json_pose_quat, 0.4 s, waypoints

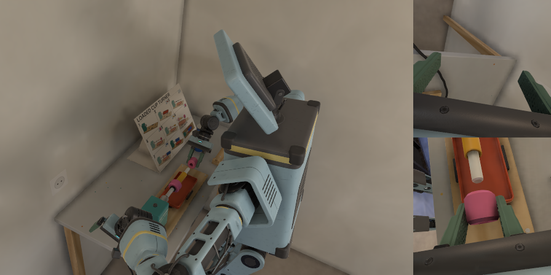R 316 -154 99, 0 66 -75, 100 -1 -1, 39. L 380 398 149, 55 2 -84, 83 11 55, 110. Base. Camera -65 911 1135, 24 -76 -61, -90 -40 14
{"right": {"position": [0.316, -0.154, 0.099], "rotation": [0.250, -0.667, -0.657, -0.248], "gripper": 0.039}, "left": {"position": [0.380, 0.398, 0.149], "rotation": [0.205, 0.637, 0.715, 0.200], "gripper": 0.110}, "base": [0.000, 0.000, 0.000]}

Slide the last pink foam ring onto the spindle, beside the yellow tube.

{"right": {"position": [0.317, -0.146, 0.096], "rotation": [0.249, -0.668, -0.657, -0.248], "gripper": 0.038}, "left": {"position": [0.380, 0.399, 0.149]}}
